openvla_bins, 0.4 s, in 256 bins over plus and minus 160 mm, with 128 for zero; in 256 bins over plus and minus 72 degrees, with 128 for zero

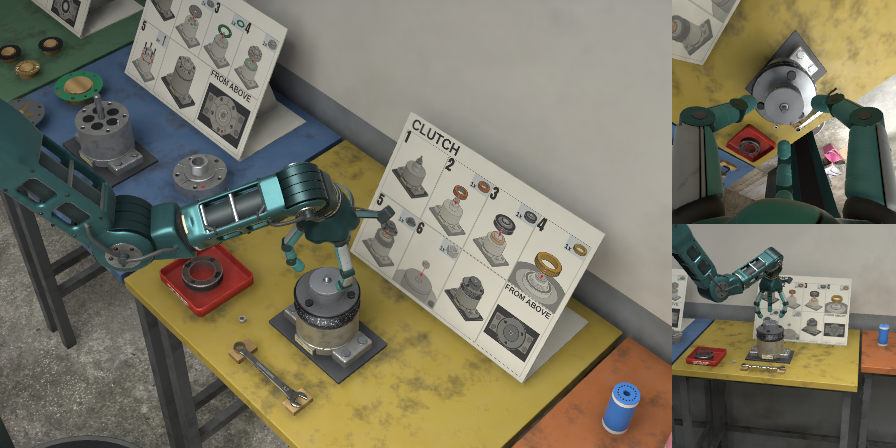R -14 66 1554, 0 69 72, -52 62 -59, 73, tips 0 -45 152, 39 22 152, -40 23 153. Camera 2177, 0 -69 -72

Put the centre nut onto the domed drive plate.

128 128 128 128 128 128 192 128 108 130 146 138 130 112 137 130
